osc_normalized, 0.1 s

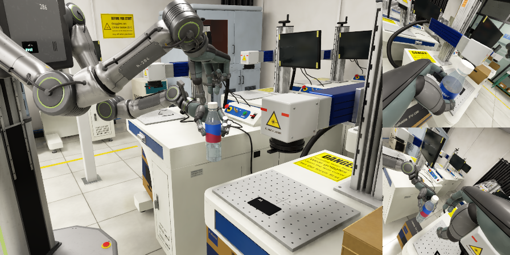R 764 -108 1088, 6 22 -97, 27 93 23, 53, tips 18 20 148, 28 91 149, 8 91 149, -12 48 79, -25 46 71. L 758 23 933, 28 -82 -50, -95 -31 -1, 46, tips 17 -22 148, 28 -85 149, 7 -87 149, -12 -51 67, -26 -50 61. Camera 907 -909 1236, -23 93 -29, 97 23 -3

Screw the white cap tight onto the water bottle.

[0.036, 0.083, -0.017, -0.069, 0.013, 0.088, 0.07, 0.000, 0.000, 0.000, 0.000, 0.000, 0.000, 0.000, 0.000, 0.000, 0.000, 0.000, 0.000, 0.000, 0.000, 0.000, 0.043, -0.079, 0.006, -0.003, 0.005, -0.051, 0.45, 0.000, 0.000, 0.000, 0.000, 0.000, 0.000, 0.000, 0.000, 0.000, 0.000, 0.000, 0.000, 0.000, 0.000, 0.000]
